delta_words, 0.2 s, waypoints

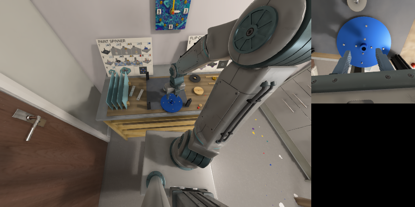R 111 568 395, 0 100 0, 96 0 28, 54. Base. Camera 660, 0 86 51, 100 0 0

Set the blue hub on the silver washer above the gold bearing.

R right 2 up 1 near 5 cw 1 B500500500
